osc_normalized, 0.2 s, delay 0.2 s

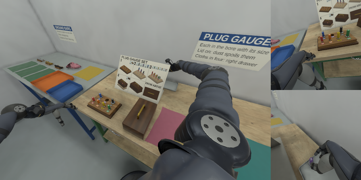R 523 -710 981, 32 41 -85, 79 -61 0, 14, tips 15 26 125, 15 68 126, 6 43 74, -10 40 66, -22 39 60. L 638 48 944, -24 -23 -94, -62 78 -3, 96, tips 15 12 123, 21 -106 124, 4 -106 125, -13 -107 122, -28 -104 102. Base. Head -41 41. Camera 114 -56 1451, 56 -50 -66, -66 -75 0

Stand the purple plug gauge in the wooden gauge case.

[0.004, 0.003, -0.002, 0.000, 0.000, 0.000, 0.70, 0.000, 0.000, 0.000, 0.000, 0.000, 0.000, 0.000, 0.000, 0.000, 0.000, 0.000, 0.000, 0.000, 0.000, 0.000, 0.000, 0.000, 0.000, 0.000, 0.000, 0.000, -1.00, 0.000, 0.000, 0.000, 0.000, 0.000, 0.000, 0.000, 0.000, 0.000, 0.000, 0.000, 0.000, 0.000, 0.000, 0.000, 0.000, 0.000, 0.000, 0.000, 0.000]
